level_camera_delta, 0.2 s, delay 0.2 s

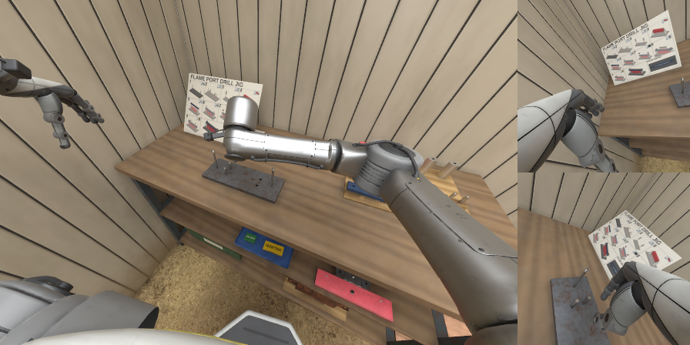R -92 390 496, -1 100 4, -31 -4 95, 15, tips 15 29 134, 17 72 136, 7 47 78, -11 43 71. L -456 233 400, 0 100 0, 12 0 -99, 104, tips 9 10 133, 25 -112 135, 6 -113 135, -11 -113 131. Base. Camera 516, 0 70 72, 100 0 0

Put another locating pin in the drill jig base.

R602482484499507499499t500500500i500499500m500500502r500500500 L501500500500500500500 B500500500
